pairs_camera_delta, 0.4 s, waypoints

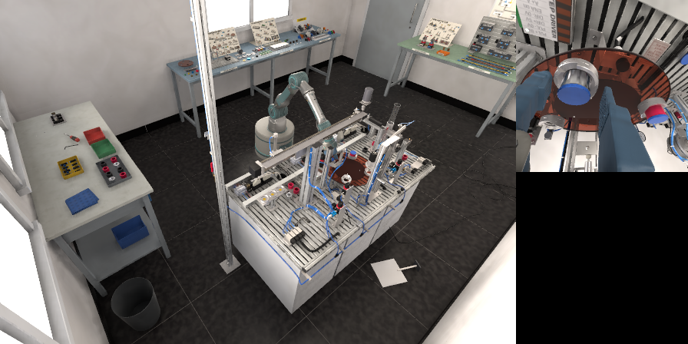R 543 -98 2012, 40 80 45, 75 -57 34, 73. Base. Camera 2240, 0 -73 -68

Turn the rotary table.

position x=+7 y=+2 z=+14 rotation rx=+0.0 ry=+1.1 rz=+0.3 | base forward=+0 left=+0 turn_left=+0.0
